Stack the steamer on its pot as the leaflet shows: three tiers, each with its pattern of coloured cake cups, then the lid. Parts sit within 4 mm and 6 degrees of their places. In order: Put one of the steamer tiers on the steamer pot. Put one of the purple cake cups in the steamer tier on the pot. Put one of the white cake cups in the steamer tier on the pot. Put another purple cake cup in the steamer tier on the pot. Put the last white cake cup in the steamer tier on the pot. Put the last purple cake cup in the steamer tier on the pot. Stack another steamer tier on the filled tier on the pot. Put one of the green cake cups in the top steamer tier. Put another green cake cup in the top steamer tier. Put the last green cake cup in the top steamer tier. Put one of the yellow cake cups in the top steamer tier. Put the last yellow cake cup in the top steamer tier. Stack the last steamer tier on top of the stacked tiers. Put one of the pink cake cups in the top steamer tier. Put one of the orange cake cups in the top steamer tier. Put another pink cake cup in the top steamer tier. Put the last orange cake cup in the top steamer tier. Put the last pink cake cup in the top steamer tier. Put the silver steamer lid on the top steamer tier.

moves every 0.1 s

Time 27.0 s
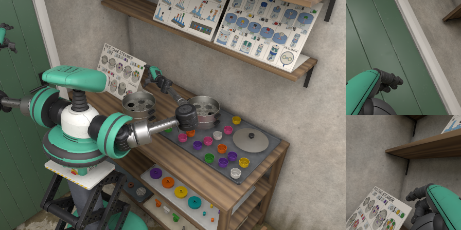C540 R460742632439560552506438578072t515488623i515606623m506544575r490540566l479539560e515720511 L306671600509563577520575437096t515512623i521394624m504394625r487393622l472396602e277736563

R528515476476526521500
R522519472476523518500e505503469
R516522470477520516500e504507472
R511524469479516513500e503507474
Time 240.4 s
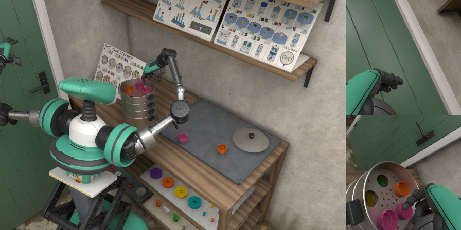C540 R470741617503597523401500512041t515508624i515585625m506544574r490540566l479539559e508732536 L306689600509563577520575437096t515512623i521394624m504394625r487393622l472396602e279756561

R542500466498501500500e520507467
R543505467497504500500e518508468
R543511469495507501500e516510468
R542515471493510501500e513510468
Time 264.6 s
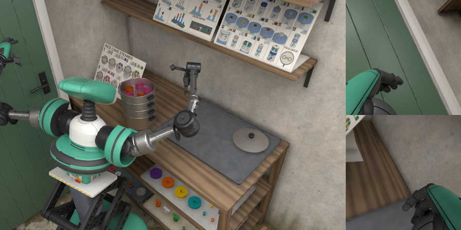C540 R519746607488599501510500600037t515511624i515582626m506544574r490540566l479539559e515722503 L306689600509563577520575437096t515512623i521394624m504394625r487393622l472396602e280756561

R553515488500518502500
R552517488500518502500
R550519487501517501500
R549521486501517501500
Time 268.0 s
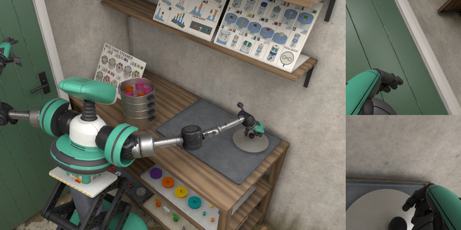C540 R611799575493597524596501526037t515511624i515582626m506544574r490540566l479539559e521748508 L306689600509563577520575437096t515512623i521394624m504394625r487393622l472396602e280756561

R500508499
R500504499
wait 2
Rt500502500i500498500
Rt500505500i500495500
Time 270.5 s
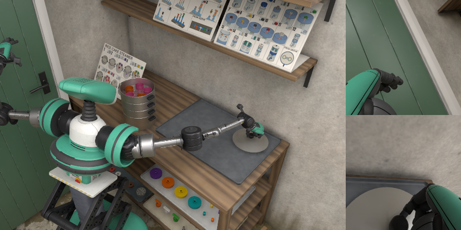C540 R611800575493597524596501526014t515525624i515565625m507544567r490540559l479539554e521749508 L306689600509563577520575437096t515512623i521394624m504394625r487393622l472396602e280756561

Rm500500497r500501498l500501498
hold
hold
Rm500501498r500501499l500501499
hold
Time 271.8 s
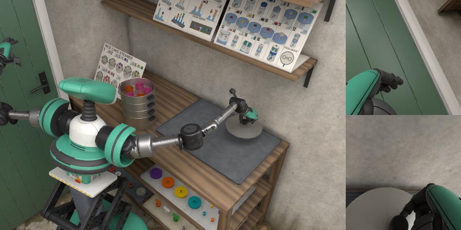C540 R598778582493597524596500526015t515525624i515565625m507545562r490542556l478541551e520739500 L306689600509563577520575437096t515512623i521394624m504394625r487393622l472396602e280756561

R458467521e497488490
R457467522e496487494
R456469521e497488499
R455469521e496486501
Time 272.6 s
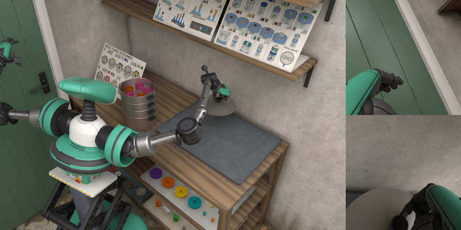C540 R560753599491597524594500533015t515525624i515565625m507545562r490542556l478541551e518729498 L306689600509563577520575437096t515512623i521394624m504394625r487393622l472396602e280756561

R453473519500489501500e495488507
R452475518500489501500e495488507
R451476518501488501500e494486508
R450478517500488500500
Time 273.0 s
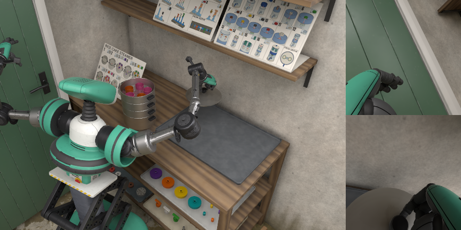C540 R540743607487597523588500548015t515525624i515565625m507545562r490542556l478541551e515724501 L306689600509563577520575437096t515512623i521394624m504394625r487393622l472396602e280756561

R450479516500488500500
R449480515500489500500
R448483514501489501500
R447485513501489501500e492487510
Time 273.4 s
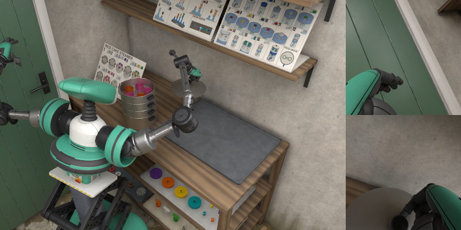C540 R517736613484597520579500562015t515525624i515565625m507545562r490542556l478541551e513719506 L306689600509563577520575437096t515512623i521394624m504394625r487393622l472396602e280756561

R447487512500488500500e491486511
R446488511500488500500e491488512
R445492510500489501500e491490513
R445495509500489501500e491491513
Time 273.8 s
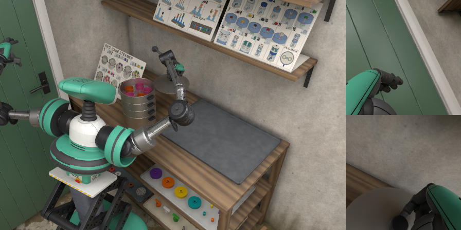C540 R494732617481597517568500574015t515525624i515565625m507545562r490542556l478541551e509714511 L306689600509563577520575437096t515512623i521394624m504394625r487393622l472396602e280756561

R444496508501489500500e491491513
R444499506501489500500e491492513
R444502504500488501500e490492513
R444505503500488501500
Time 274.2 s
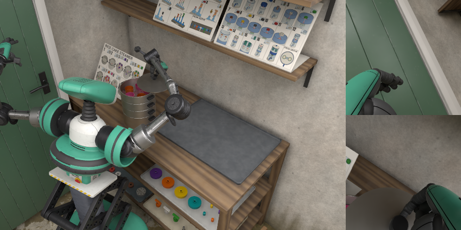C540 R470733620478597514554500584015t515525624i515565625m507545562r490542556l478541551e505710517 L306689600509563577520575437096t515512623i521394624m504394625r487393622l472396602e280756561

R445506503500489500500
R450507502501490500500
R458507500500491501500e491495511
R476504499500495501500
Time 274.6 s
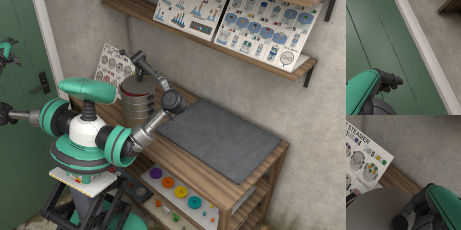C540 R452736620477597511543500590015t515525624i515565625m507545562r490542556l478541551e501708523 L306689600509563577520575437096t515512623i521394624m504394625r487393622l472396602e280756561

R492500499
hold
R501499500
hold
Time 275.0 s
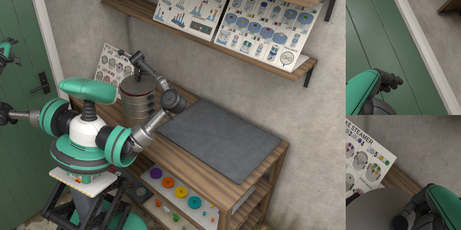C540 R450737620476597511542500591015t515525624i515565625m507545562r490542556l478541551e500708523 L306689600509563577520575437096t515512623i521394624m504394625r487393622l472396602e280756561

hold
R495500505499500499500
R490501510498500498500
R492504508
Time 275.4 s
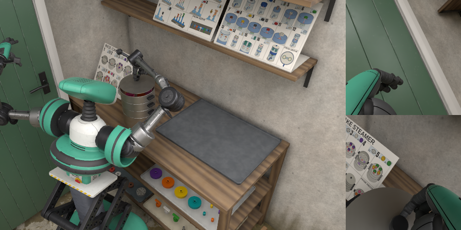C540 R448737623478597509542501591015t515525624i515565625m507545562r490542556l478541551e498707526 L306689600509563577520575437096t515512623i521394624m504394625r487393622l472396602e280756561

R497506503
R500507499
R501508499500500500500
R500507500
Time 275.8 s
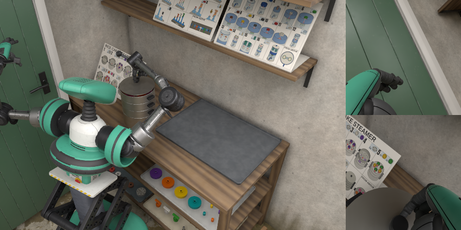C540 R448741623478597509542501591015t515525624i515565625m507545562r490542556l478541551e498708527 L306689600509563577520575437096t515512623i521394624m504394625r487393622l472396602e280756561

R500506500
R500505500
R500504499
hold
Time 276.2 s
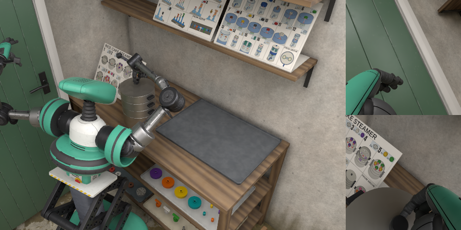C540 R448743623478597509542501591015t515525624i515565625m507545562r490542556l478541551e499708527 L306689600509563577520575437096t515512623i521394624m504394625r487393622l472396602e280756561

hold
hold
R500499500t503526492i505475491r500501500
Rt501509498i501491498
Rt500499500i499500500r500499500
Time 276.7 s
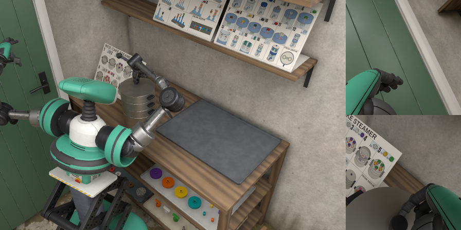C540 R448743623478597509542501591016t514525624i517566626m507545562r490543556l478541551e499708527 L306689600509563577520575437096t515512623i521394624m504394625r487393622l472396602e280756561

Rt501498500i498501500r500499500
Rt500498500i499501500
Rt500499500i499502500
Rt500496500i499505499m500499502r500500501l500499501
Rt500492500i500511499m500499506r500498503l501498503
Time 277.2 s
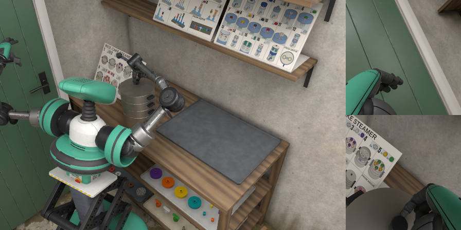C540 R448743623478597509542501591021t515521624i515569626m507545563r490542556l478541551e499708527 L306689600509563577520575437096t515512623i521394624m504394625r487393622l472396602e280756561

R500500500t500492500i500510500m500498507r500499506l501498505
Rt500495500m500499507r500499504
Rm499500506r500500503
Rr500500502l500500502
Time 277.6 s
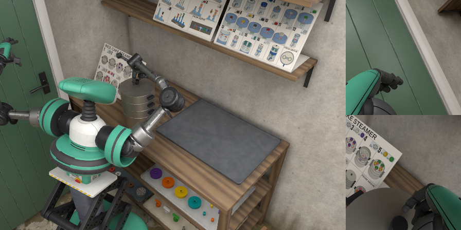C540 R448743623478597509542501591032t515514624i515579626m507543572r490540562l479539556e499708527 L306689600509563577520575437096t515512623i521394624m504394625r487393622l472396602e280756561

R500499500r500500502
R500494500r500500502l500500502
R500488499t500501500m500500501r500500502
R500483499r500500502l501500502
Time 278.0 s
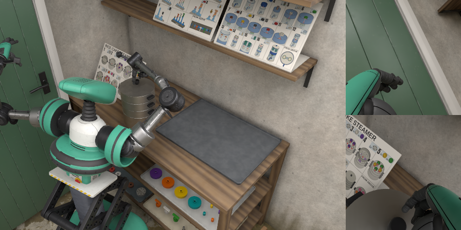C540 R448741623478597509542501591033t515514624i515579626m506543574r490540564l478539558e498708527 L306689600509563577520575437096t515512623i521394624m504394625r487393622l472396602e280756561

R500483500e494493499
R500489500r500500501
hold
R500499500
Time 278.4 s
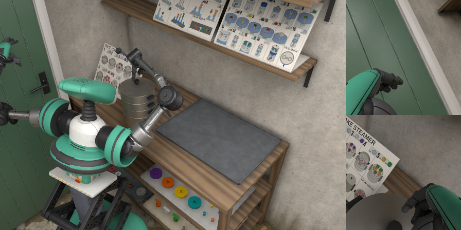C540 R448736623478597509542501591032t515514624i515579626m506543574r490540566l479539560e497706527 L306689600509563577520575437096t515512623i521394624m504394625r487393622l472396602e280756561

hold
R502499499t500498500i500503500
R511498494499501498500t500492500i500508500
R522497487498502496500t500487500i500513500
R534497481498503495500t500483500i500516500
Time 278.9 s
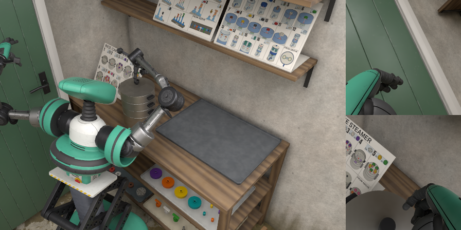C540 R452735621481598508543501590044t515507624i515587626m506543574r490540566l479539560e499707525 L306689600509563577520575437096t515512623i521394624m504394625r487393622l472396602e280756561

R541498477497504494500t501483500i501516499e518510480
R544499475497505494500t501487499i501512498e518512479
R544501474496505493500e516510477
R544502474496505493500t500497499e516513478
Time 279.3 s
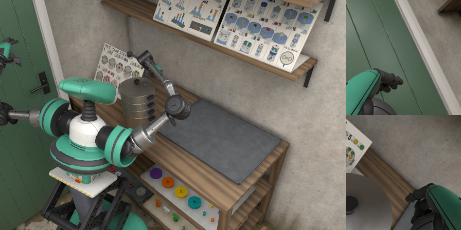C540 R470735610490599505549501587071t515489623i515605624m506543574r490540566l479539560e506711515 L306689600509563577520575437096t515512623i521394624m504394625r487393622l472396602e280756562

R543502473496505493500e516516479
R544504473496504494500
R543503473497503494500
R539503475498502496500
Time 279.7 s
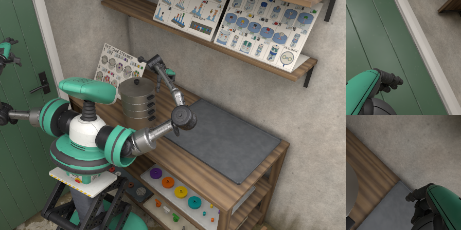C540 R489736599499600501554500584071t515488623i515605624m506543574r490540566l479539560e512718505 L306689600509563577520575437096t515512623i521394624m504394625r487393622l472396602e280756562

R532502479
R519501488499500500500
R507500496
hold
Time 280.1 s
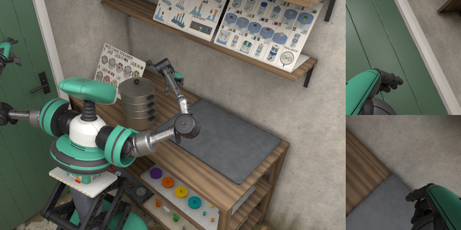C540 R498737593500600500555500584072t515488623i515605624m506543574r490540566l479539560e515722499 L306689600509563577520575437096t515512623i521394624m504394625r487393622l472396602e280756562

hold
hold
hold
hold
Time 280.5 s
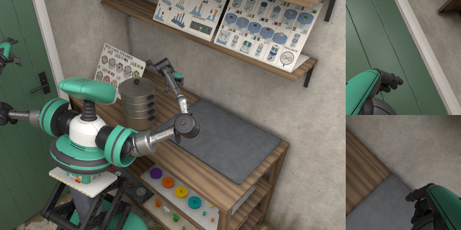C540 R498737593500600500555500584072t515488623i515605624m506543574r490540566l479539560e515722499 L306689600509563577520575437096t515512623i521394624m504394625r487393622l472396602e280756562

hold
hold
hold
hold
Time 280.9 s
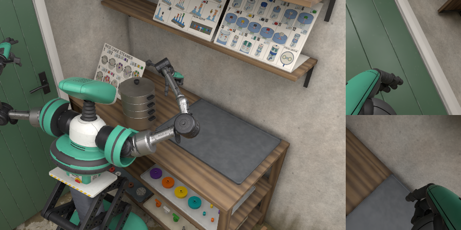C540 R498737593500600500555500584072t515488623i515605624m506543574r490540566l479539560e515722499 L306689600509563577520575437096t515512623i521394624m504394625r487393622l472396602e280756562

hold
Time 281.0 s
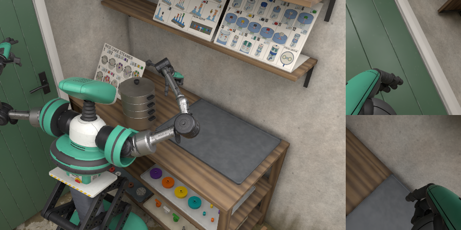C540 R498737593500600500555500584072t515488623i515605624m506543574r490540566l479539560e515722499 L306689600509563577520575437096t515512623i521394624m504394625r487393622l472396602e280756562

hold
hold
hold
hold
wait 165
done
